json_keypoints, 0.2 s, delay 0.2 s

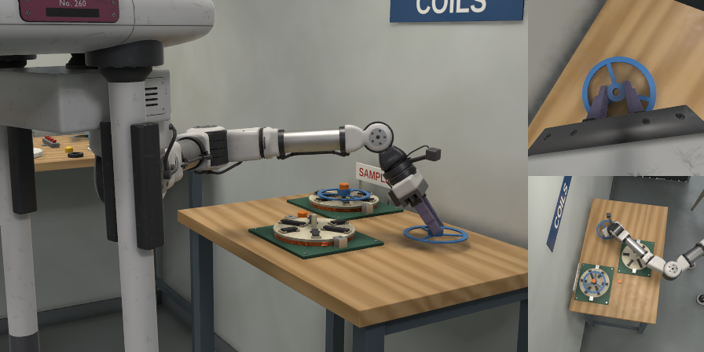R 841 -253 38, 20 -54 -81, -93 -36 1, 29. Base. Camera -518 -915 441, 75 63 -20, 64 -77 0
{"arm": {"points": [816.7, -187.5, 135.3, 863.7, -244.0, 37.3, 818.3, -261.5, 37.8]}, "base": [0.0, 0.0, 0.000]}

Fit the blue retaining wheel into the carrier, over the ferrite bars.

{"arm": {"points": [754.3, -138.0, 163.9, 808.2, -183.5, 66.3, 793.3, -196.9, 66.4]}, "base": [0.0, 0.3, 0.000]}
